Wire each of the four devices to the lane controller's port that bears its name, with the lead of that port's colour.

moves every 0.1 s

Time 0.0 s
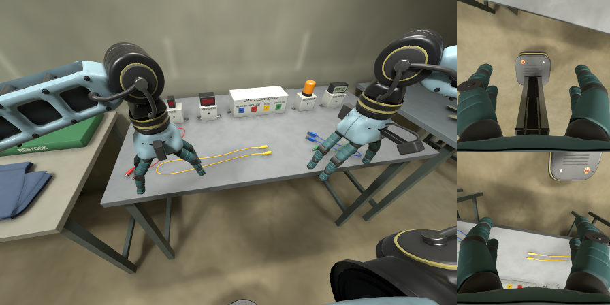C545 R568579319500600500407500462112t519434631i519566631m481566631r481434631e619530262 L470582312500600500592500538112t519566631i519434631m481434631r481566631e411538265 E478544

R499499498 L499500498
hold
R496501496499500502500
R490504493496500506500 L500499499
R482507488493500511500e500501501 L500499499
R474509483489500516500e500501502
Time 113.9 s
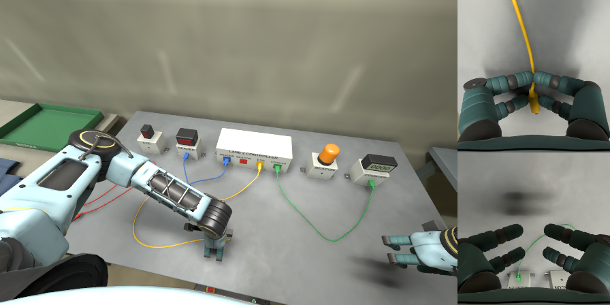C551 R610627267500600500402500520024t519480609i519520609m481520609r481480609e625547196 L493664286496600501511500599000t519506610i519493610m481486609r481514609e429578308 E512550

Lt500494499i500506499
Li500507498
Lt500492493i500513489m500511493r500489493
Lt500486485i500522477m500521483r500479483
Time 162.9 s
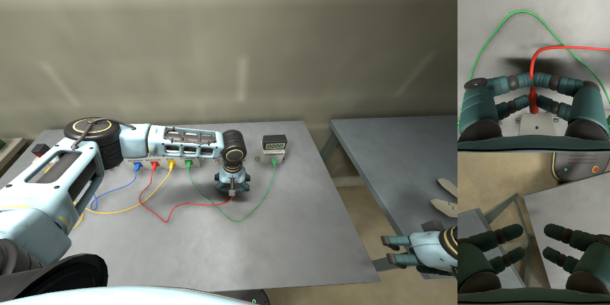C551 R608628267500600500402500520024t519480609i519520609m481520609r481480609e624547196 L506646324500600496400500503000t519504607i519495607m481488608r481510607e432572311 E512550

hold
hold
hold
hold
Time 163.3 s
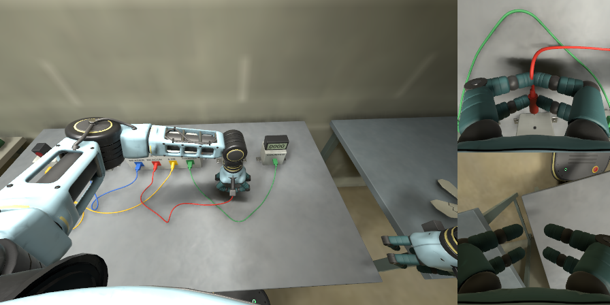C551 R610627267500600500402500520024t519480609i519520609m481520609r481480609e626547196 L507646324501600496400501503000t519504607i519495607m481488608r481510607e435572311 E512550

hold
hold
hold
hold
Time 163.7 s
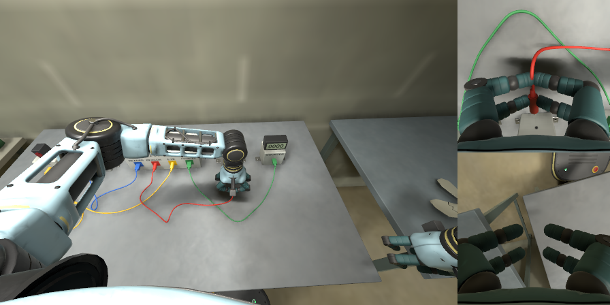C551 R610628267500600500402500520024t519480609i519520609m481520609r481480609e625547196 L507646324500600496400500503000t519504607i519495607m481488608r481510607e434572311 E512550

hold
hold
L499494506
L498492514
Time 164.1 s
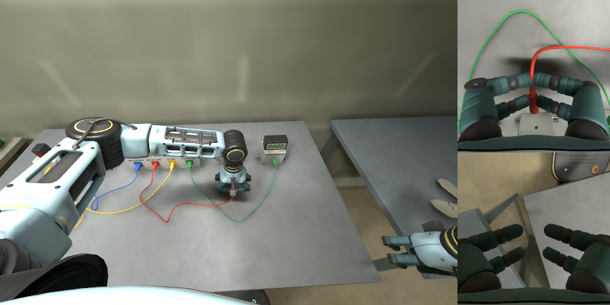C551 R610628267500600500402500520024t519480609i519520609m481520609r481480609e625547196 L507646324500600496400500503000t519504607i519495607m481488608r481510607e434572311 E512550

L497503525
L496520533
L496530535
L496531532
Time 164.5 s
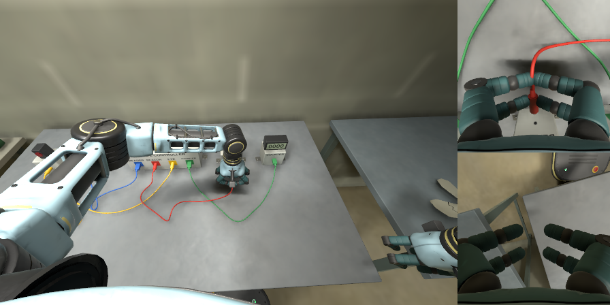C551 R610628267500600500402500520024t519480609i519520609m481520609r481480609e625547196 L506649333500600495400500503000t519504607i519495607m481488608r481510607e437573311 E512550

L497522522
hold
hold
hold
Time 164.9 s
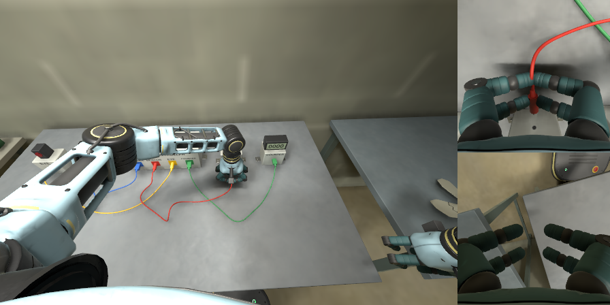C551 R610628267500600500402500520024t519480609i519520609m481520609r481480609e625547196 L506655339500600495400500503000t519504607i519495607m481488608r481510607e439576310 E512550

hold
hold
L500498510
L501497519
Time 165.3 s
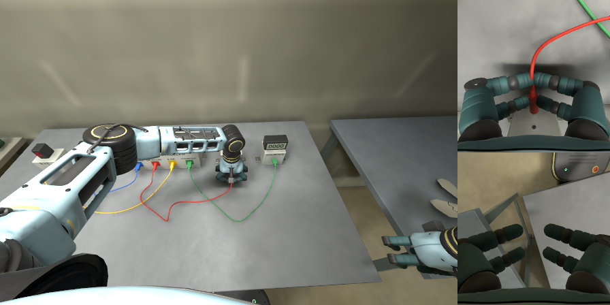C551 R610628267500600500402500520024t519480609i519520609m481520609r481480609e625547196 L506655339500600496400500503000t519504607i519495607m481488608r481510607e440576311 E512550

L501497523
L500499521
L499501516
L499503512
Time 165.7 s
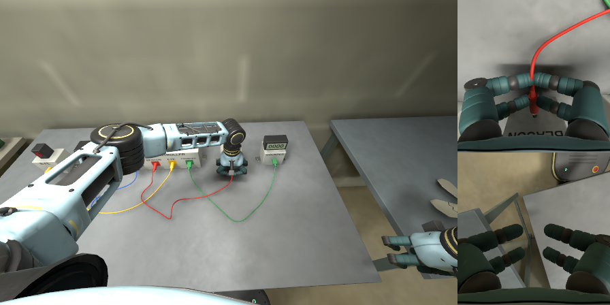C551 R610628267500600500402500520024t519480609i519520609m481520609r481480609e625547196 L506655346500600495400500503000t519504607i519495607m481488608r481510607e443576311 E512550

L498502509
L499500507
L499499505i500521477
hold
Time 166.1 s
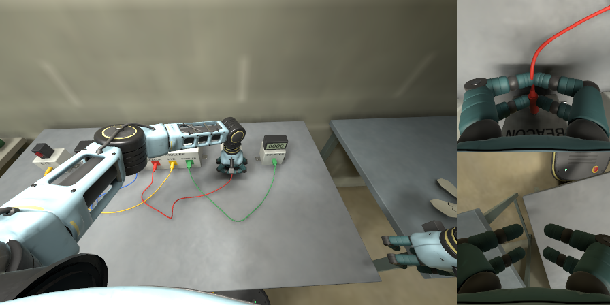C551 R610628267500600500402500520024t519480609i519520609m481520609r481480609e625547197 L506655349500600496400500503000t519504607i519495607m481488608r481510607e445577311 E512550

hold
hold
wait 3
L499498502
L499498504
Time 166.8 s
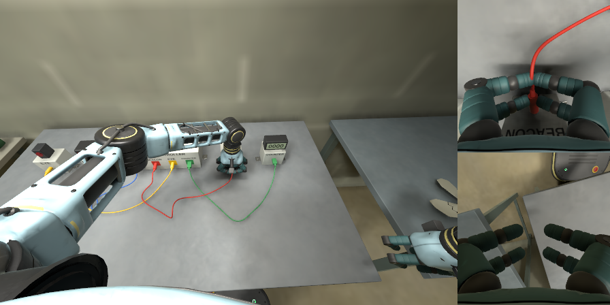C551 R610628267500600500402500520024t519480609i519520609m481520609r481480609e625547197 L506655349500600496400500503000t519504607i519495607m481488608r481510607e445577311 E512550

L498498506
L498499508
L498499509
L498499511
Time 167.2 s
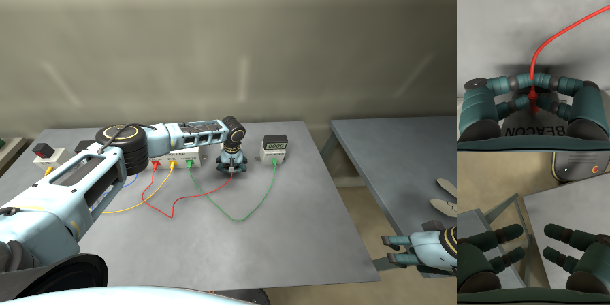C551 R610628267500600500402500520024t519480609i519520609m481520609r481480609e625547198 L506655350500600496400500503000t519504607i519495607m481488608r481510607e446577312 E512550

L498499512
hold
hold
L499499508500500500500
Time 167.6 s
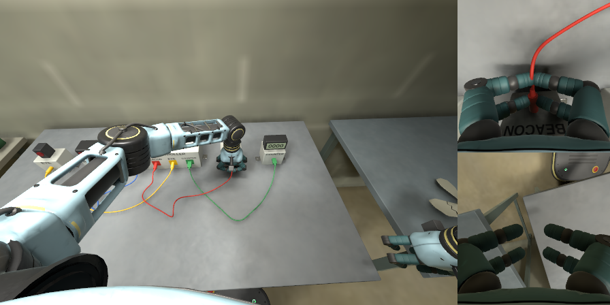C551 R610628268500600500402500520024t519480609i519520609m481520609r481480609e625547198 L506655352500600496400500503000t519504607i519495607m481488608r481510607e447577312 E512550

hold
hold
L499499503
L499499498
L499499497
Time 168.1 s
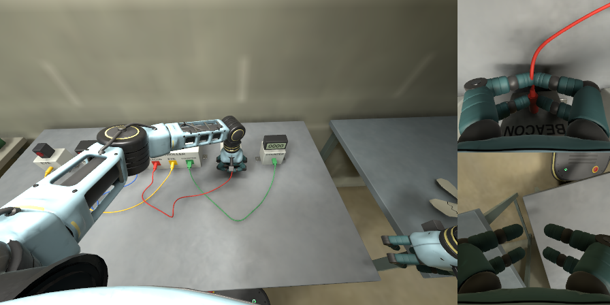C551 R610628267500600500402500520024t519480609i519520609m481520609r481480609e625547198 L506655351500600496400500503000t519504607i519495607m481488608r481510607e446577312 E512550

hold
hold
hold
L499499498
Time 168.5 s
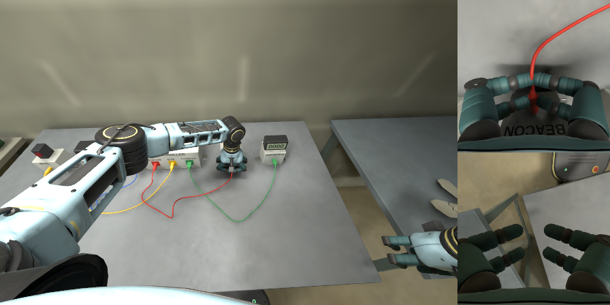C551 R610628267500600500402500520024t519480609i519520609m481520609r481480609e625547196 L506655350500600496400500503000t519504607i519495607m481488608r481510607e445577311 E512550

hold
Lm500523475r500478477
Lt500492491i500515485m500518482r500483484
Lt500505499i500499497m500505495r500496496
Lt500514502i500487502m500494500r500508501
Lt500515503i500484503m500492501r500509502
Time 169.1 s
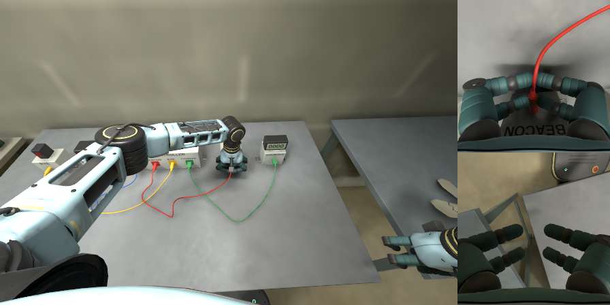C551 R610628266500600500402500520024t519480609i519520609m481520609r481480609e625547196 L506655350500600495400500503000t519507606i519494606m481487608r481512608e445576310 E512550

Li500485504m500492501r500509502
Lt500504501i500493502m500495501r500505501
Li500498500m500498500r500502500
hold
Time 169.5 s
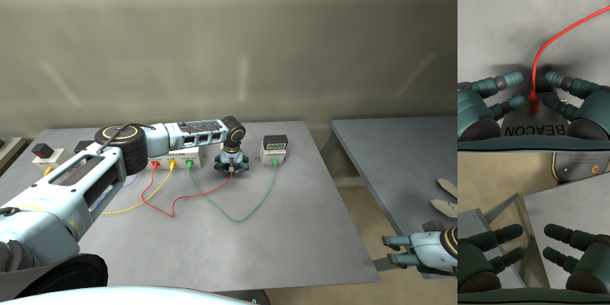C551 R610628267500600500402500520024t519480609i519520609m481520609r481480609e625547196 L506655350500600496400500503024t519520609i519480609m481480609r481520609e445576311 E512550

Li500501500m500501500r500499500
hold
L499498499
Le501496501
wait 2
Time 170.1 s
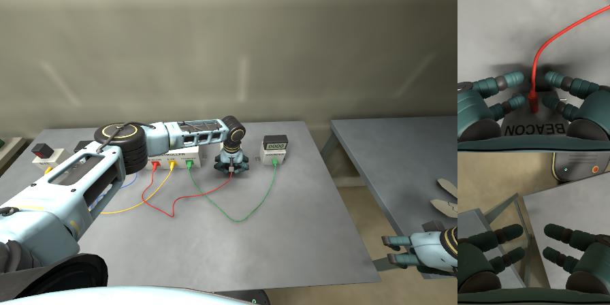C551 R610628267500600500402500520024t519480609i519520609m481520609r481480609e625547196 L506655350500600496400500503023t519520609i519480609m481481609r481519609e445576311 E512550

L499499499
hold
hold
L491485490
L480472480
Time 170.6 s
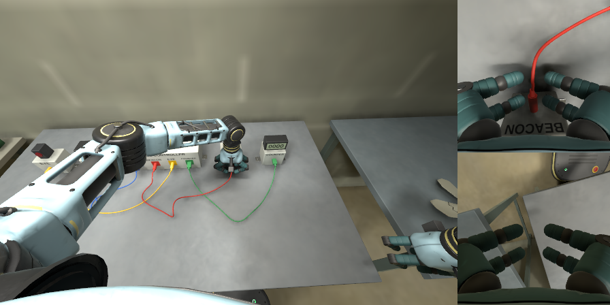C551 R610628267500600500402500520024t519480609i519520609m481520609r481480609e625547196 L505653348500600496400500503023t519520609i519480609m481481609r481519609e444575311 E512550

L462462468500501500500
L445461461500503500500
L431464457500504500500
L423469456500504500500e419477472
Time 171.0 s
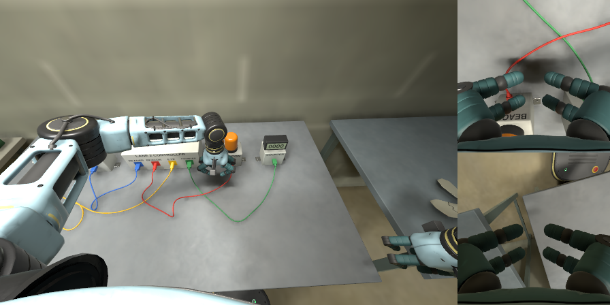C551 R610628267500600500402500520024t519480609i519520609m481520609r481480609e625547196 L490642338501600497400501506023t519520609i519480609m481481609r481519609e425569309 E512550

L419473457500504500500
L418477458500504501500
L417480458500504501500
L416482458500504501500
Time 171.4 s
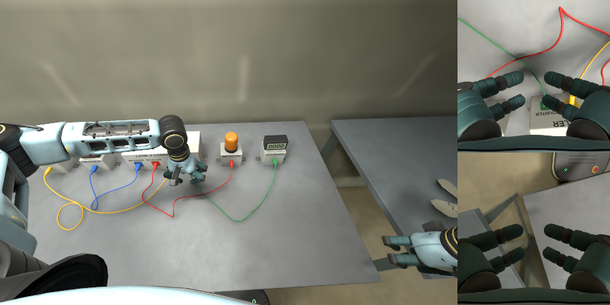C551 R610627267500600500402500520024t519480609i519520609m481520609r481480609e625547196 L465634326501600499400501510023t519520609i519480609m481481609r481519609e401563296 E512550

L415484459500504501500
L414485460500505501500
L414487461500505501500
L415488462500505501500
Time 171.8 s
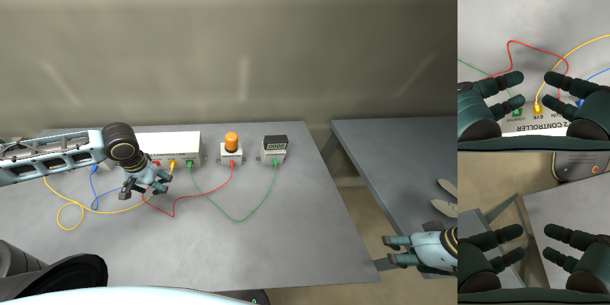C551 R610627267500600500402500520024t519480609i519520609m481520609r481480609e626547197 L440630314501600500401501515023t519520609i519480609m481481609r481519609e383558271 E512550

L424490466500505501500
L436492471500505501500e489488426
L457494480500504501500
L476497488
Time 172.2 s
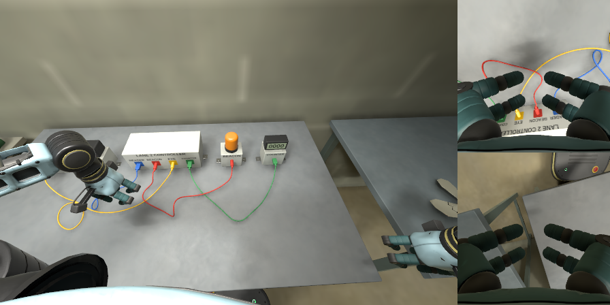C551 R610627267500600500402500520024t519480609i519520609m481520609r481480609e626547197 L422628307501600500402501519023t519520609i519480609m481481609r481519609e378554247 E512550

hold
hold
hold
hold
